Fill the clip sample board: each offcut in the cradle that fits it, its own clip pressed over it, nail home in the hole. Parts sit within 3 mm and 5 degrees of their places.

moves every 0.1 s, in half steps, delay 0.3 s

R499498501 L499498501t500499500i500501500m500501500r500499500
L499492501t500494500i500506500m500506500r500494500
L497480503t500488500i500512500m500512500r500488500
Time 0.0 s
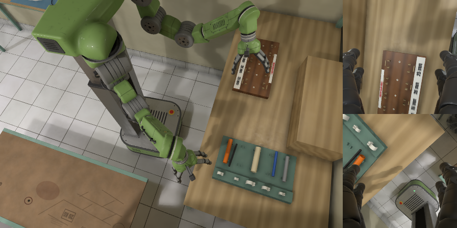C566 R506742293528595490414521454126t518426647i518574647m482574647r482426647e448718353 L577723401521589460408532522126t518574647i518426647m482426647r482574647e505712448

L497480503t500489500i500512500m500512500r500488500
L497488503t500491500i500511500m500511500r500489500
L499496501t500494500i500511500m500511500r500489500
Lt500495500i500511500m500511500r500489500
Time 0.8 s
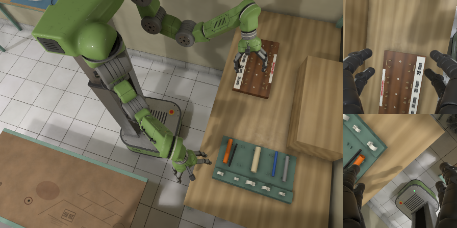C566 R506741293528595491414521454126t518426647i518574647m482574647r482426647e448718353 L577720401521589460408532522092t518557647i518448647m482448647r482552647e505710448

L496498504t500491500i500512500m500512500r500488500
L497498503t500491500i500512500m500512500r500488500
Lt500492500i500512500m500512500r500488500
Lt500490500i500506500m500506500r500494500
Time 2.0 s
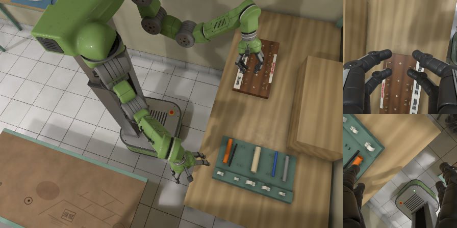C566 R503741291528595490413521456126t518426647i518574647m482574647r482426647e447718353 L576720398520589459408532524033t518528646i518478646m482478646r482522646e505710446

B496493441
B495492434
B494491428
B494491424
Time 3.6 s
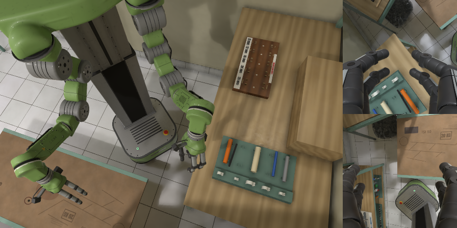C566 R372741271512595473408521532126t518426647i518574647m482574647r482426647e380718354 L500720292485589457454532583036t518526647i518474647m482474647r482526647e488710378

B498495461
B498497470
B498498479
B499499490
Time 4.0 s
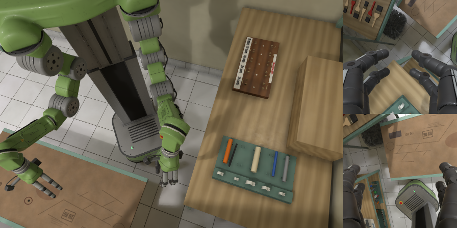C566 R347742279508595471414521546126t518426647i518574647m482574647r482426647e367718361 L477720281479589460467532589036t518526647i518474647m482474647r482526647e477710367

hold
hold
hold
hold
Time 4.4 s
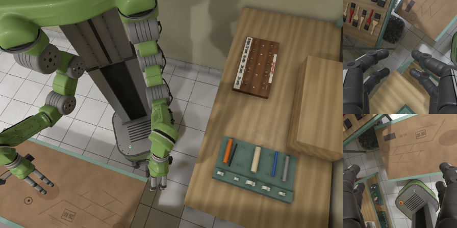C566 R340741283507595471416521551126t518426647i518574647m482574647r482426647e362718364 L469720278476589461472532590036t518526647i518474647m482474647r482526647e473710363

hold
hold
L503500503
L510502502499500496500
L521508496499500490500
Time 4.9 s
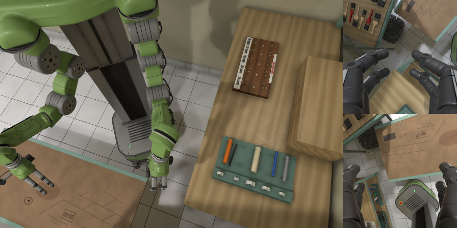C566 R340741283506595471416521551126t518426647i518574647m482574647r482426647e362718364 L470720278476589461472532590036t518526647i518474647m482474647r482526647e473710363

L536512494497500486500
L548518493498500480500
L564520492496502473500
L577522490498502466500e506500503
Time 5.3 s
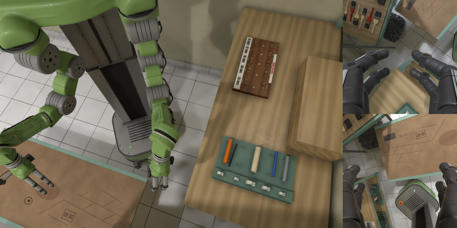C566 R340741283506595471416521551126t518426647i518574647m482574647r482426647e362718364 L472721277479590461473533590036t518526647i518474647m482474647r482526647e473710363

Re500500500 L592524492498504460500e504498507
Re499502499 L603524495500504453500e505500509
L615524498501506446500
L624518503506510442500
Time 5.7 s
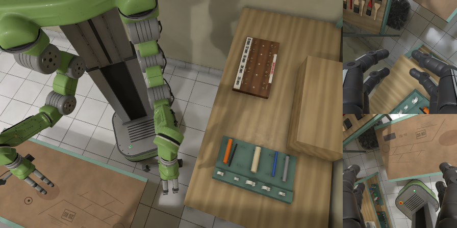C566 R340741283506595471416521551126t518426647i518574647m482574647r482426647e362718364 L484725275495591460480539590036t518526647i518474647m482474647r482526647e474711363

L634512507510512435500
L640504510516514430500
L640496513520518425500
L640484516526522423500
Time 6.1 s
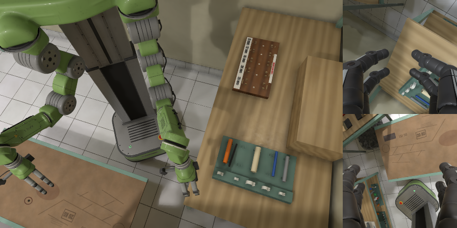C566 R340741283506595471416521550126t518426647i518574647m482574647r482426647e362718364 L508730274525588460499541591036t518526647i518474647m482474647r482526647e476712364

L634474519533524419500
L624464517541528416500
L610460511549532415500
L595456504556534414500
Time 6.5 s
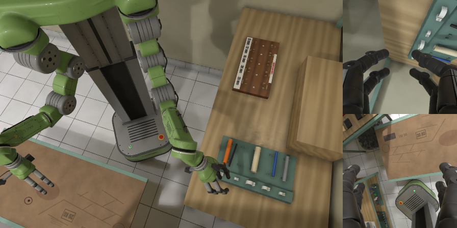C566 R340741283506595471416521551126t518426647i518574647m482574647r482426647e362718364 L538729276561572466528521594036t518526647i518474647m482474647r482526647e478715365

L575460492563538412500
L554466481568540412500
L535478470575544414500
L514498459580546415500
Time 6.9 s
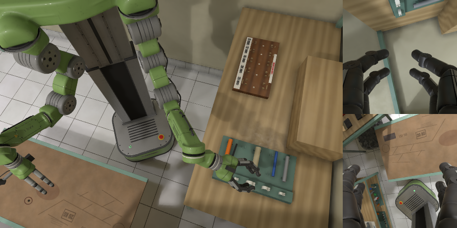C566 R340741283506595471416521551126t518426647i518574647m482574647r482426647e362718364 L562721278587538468545468583036t518526647i518474647m482474647r482526647e481718367

L493520452584550417500
L474548447584552423500
L459560443572556434500
L446560438548560460500
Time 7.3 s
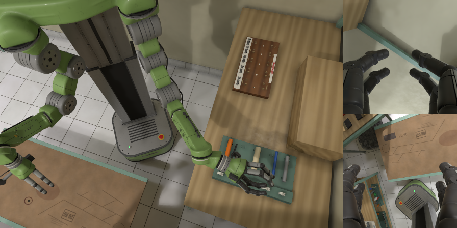C566 R340741283506595471416521551126t518426647i518574647m482574647r482426647e362718364 L571715271588505452526411538036t518526647i518474647m482474647r482526647e482721370

L435548438523564489500
L429538443510562510500e524448488
L430534456511560514500e526474486
L441536465524562502500e536484485
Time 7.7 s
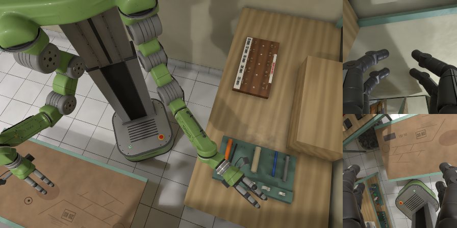C566 R340741283506595471416521551126t518426647i518574647m482574647r482426647e362718364 L563726258564501423487402487036t518526647i518474647m482474647r482526647e484720373

Re500498497 L473518484530558477500e546484484
L507492504528552451500
L522488520528552440500
L529490533527550438500
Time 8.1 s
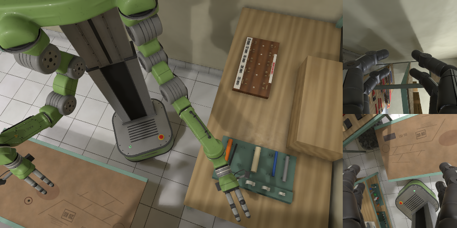C566 R340741283506595471416521551126t518426647i518574647m482574647r482426647e362718364 L549734247529512405484403483036t518526647i518474647m482474647r482526647e489713371

L532498545525548440500
L536502555525546443500
L540506562527544444500
L542508567527542450500
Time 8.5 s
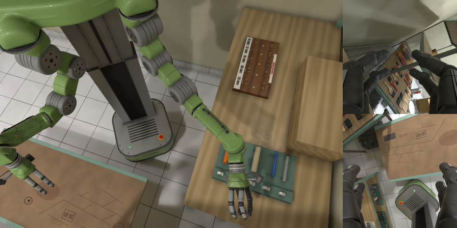C566 R340741283506595471416521551126t518426647i518574647m482574647r482426647e362718364 L551733250501525403442421479036t518526647i518474647m482474647r482526647e499709369

L544510575527542452500
L543508580525540457500
L545508582525536460500
L543506580525532465500
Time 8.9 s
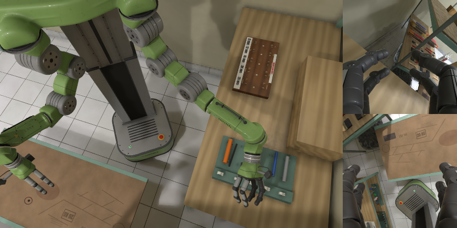C566 R340741283506595471416521551126t518426647i518574647m482574647r482426647e362718364 L557735260488542410414450488036t518526647i518474647m482474647r482526647e509703369

L542504579523530469500
L539502576522528474500
L534502570520526478500
L530500563517522481500
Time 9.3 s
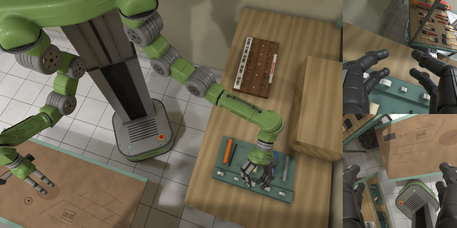C566 R340741283506595471416521551126t518426647i518574647m482574647r482426647e362718364 L567738276481561423403478507036t518526647i518474647m482474647r482526647e517697371

L526498556515518483500
L522498549513516488500
L516498537510512490500
L511498526507508493500
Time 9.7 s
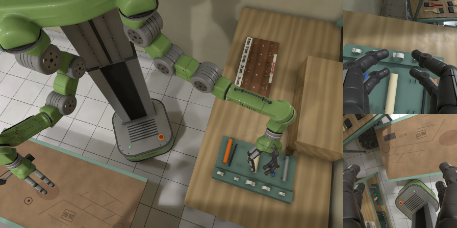C566 R340741283506595471416521551126t518426647i518574647m482574647r482426647e362718364 L575740293480576438403494525036t518526647i518474647m482474647r482526647e522692373

L504498516504504496500
hold
hold
hold
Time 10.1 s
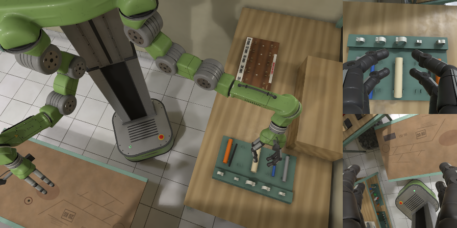C566 R340741283506595471416521551126t518426647i518574647m482574647r482426647e362718364 L579740301480581445406499533036t518526647i518474647m482474647r482526647e525690374

hold
hold
L494496500
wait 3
L498526507
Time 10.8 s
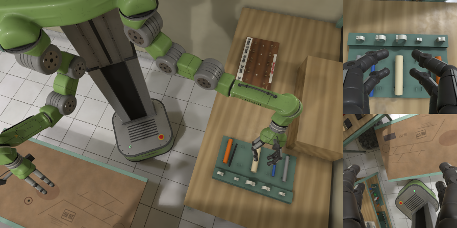C566 R340741283506595471416521551126t518426647i518574647m482574647r482426647e362718364 L579740302480582446406500534036t518526647i518474647m482474647r482526647e525689374

L501554510
L504578513
L505582511
L503582511500500497500
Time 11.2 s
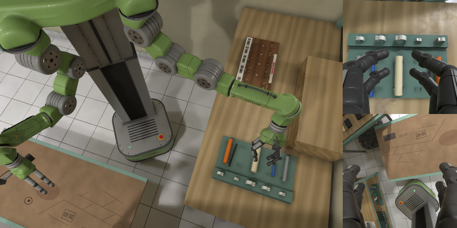C566 R340741283506595471416521551126t518426647i518574647m482574647r482426647e362718364 L579741302480582446406500534036t518526647i518474647m482474647r482526647e525690374

L501572507
L498552504
L499532501
L497514503
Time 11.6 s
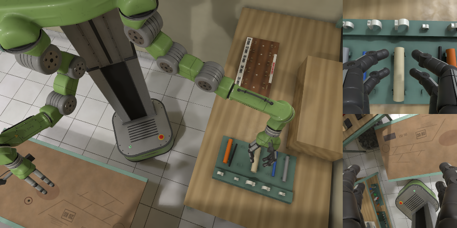C566 R340741283506595471416521551126t518426647i518574647m482574647r482426647e362718364 L580756304480582446406499534036t518526647i518474647m482474647r482526647e526696375

hold
L499498501
hold
hold
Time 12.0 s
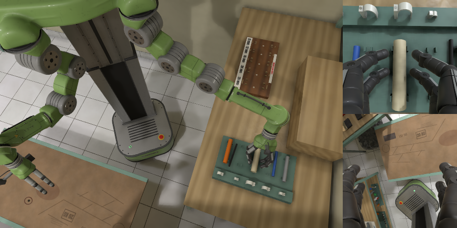C566 R340741283506595471416521551126t518426647i518574647m482574647r482426647e362718364 L580767304481582446406500534036t518526647i518474647m482474647r482526647e527698375

Lt500497500i500503500m500503500r500497500
Lt500495500i500505500m500505500r500495500
Lt500495500i500505500m500505500r500495500
Lt500495500i500505500m500505500r500495500
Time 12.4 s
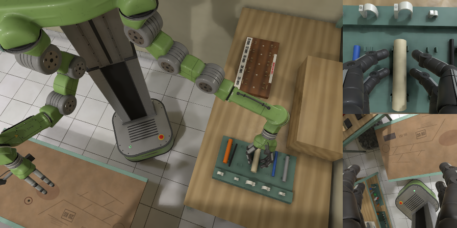C566 R340741283506595471416521551126t518426647i518574647m482574647r482426647e362718364 L581767304481582446406500534036t518526647i518474647m482474647r482526647e527698375

Lt500495500i500505500m500505500r500495500
Lt500495500i500505500m500505500r500495500
Lt500495500i500505500m500502500r500498500
Lt500495500i500505500m500500499r500500499
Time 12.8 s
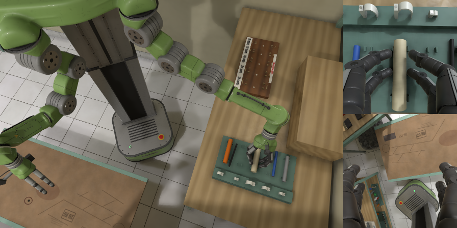C566 R340741283506595471416521551126t518426647i518574647m482574647r482426647e362718364 L580767304481582446406500534024t518520647i518480647m482480647r482520647e526698375

Lt500495500i500505500m500500499r500500499
Lt500495500i500505500
Lt500495500i500505500
Lt500495500i500505500
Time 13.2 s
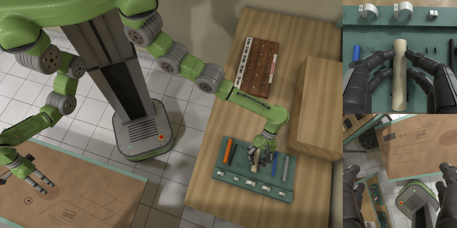C566 R340741283506595471416521551126t518426647i518574647m482574647r482426647e362718364 L581767304481582446406500534013t518515647i518485647m482481647r482520647e526698375

Lt500495500i500505500m500500501r500500501
Lt500496500i500505500m500500501r500500501
Lt500498499i500504498m500504499r500496499
Lt500494497i500509496m500511497r500489497
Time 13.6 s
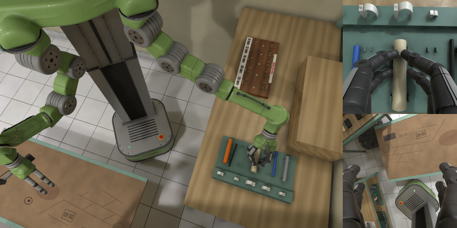C566 R340741283506595471416521551126t518426647i518574647m482574647r482426647e362718364 L580767304481582446406500534001t518508647i518491647m482480646r482520646e526698375

Lt500496498i500506497m500507498r500493498
L497492503
L497484503r500494498
L499478501
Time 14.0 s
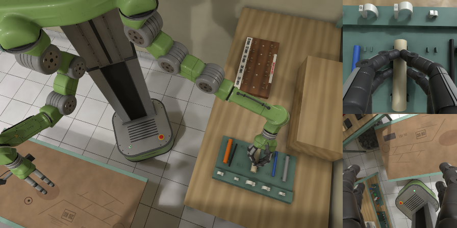C566 R340741283506595471416521551126t518426647i518574647m482574647r482426647e362718364 L581767304481582446406500534000t518506646i518493646m482482647r482519647e526698375

L497476500
L496472501t500497499i500505498
L496468501
L497476503
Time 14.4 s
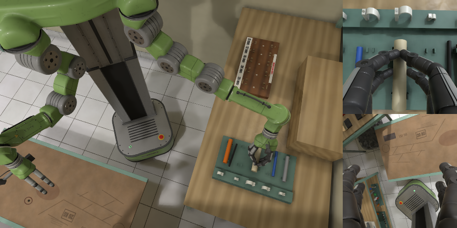C566 R340741283506595471416521551126t518426647i518574647m482574647r482426647e362718364 L581764304481582446406501534000t518506646i518493646m482482647r482519647e526697375

hold
hold
Li500504498
L499494501t500498498
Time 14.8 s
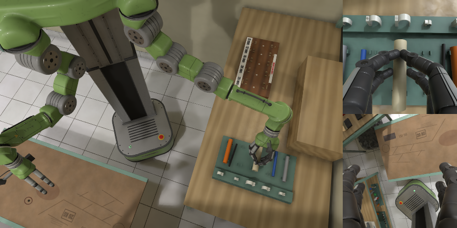C566 R340741283506595471416521551126t518426647i518574647m482574647r482426647e362718364 L580759304481582446406501534000t518506647i518493646m482482647r482519647e525696375

L499470501
L498448507500496500500
L502448534500486500500
L504464562500474500500
L508476581499466501500
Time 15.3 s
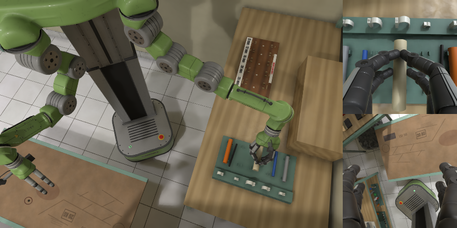C566 R341741283506595471416521551126t518426647i518574647m482574647r482426647e362718364 L581756304481582446406501534000t518506646i518493646m482482647r482519647e525696375

L511484587499462501500e456540553
L512490588500462500500e456538550
L511492587501462501500e458534546
L511492587501462501500e461526543
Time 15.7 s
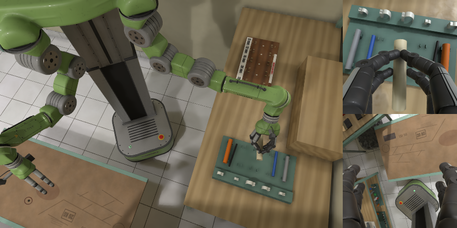C566 R340741283506595471416521551126t518426647i518574647m482574647r482426647e362718364 L583749317492582443401501515000t518506646i518493646m482482647r482519647e519699383

L511494587500462500500e461522540
L512494588500462500500
L512496588500462500500
L512498588500460500500
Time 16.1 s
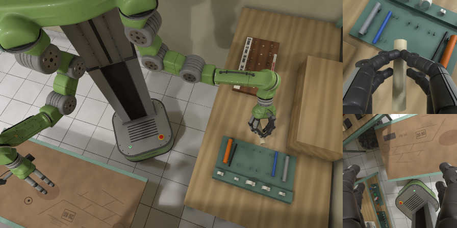C566 R340741283506595471416521551126t518426647i518574647m482574647r482426647e362718364 L586747334508582443401501487000t518506646i518493646m482482647r482519647e510707393

L511498587500462500500
L511498587500462500500
L512500588500462500500
L512504588500462500500
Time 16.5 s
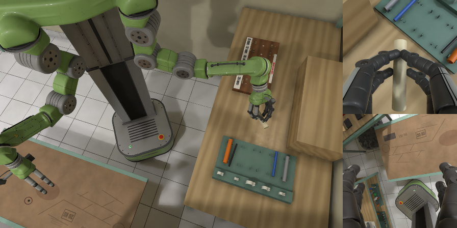C566 R340741283506595471416521551126t518426647i518574647m482574647r482426647e362718364 L589747352523582447408501460000t518506646i518493646m482482647r482519647e501710401

L512504588500462500500
L511506587501462501500
L511506587501460501500
L511508589501460499500
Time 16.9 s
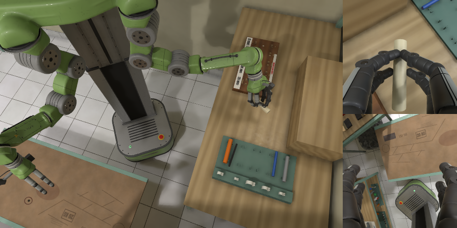C566 R340741283506595471416521551126t518426647i518574647m482574647r482426647e362718364 L592747371536582455422500437000t518506646i518493646m482482647r482519647e495712406

L511510589501462499500
L509512588500462500500
L511512584500462500500t500498499
L508510569501468499500
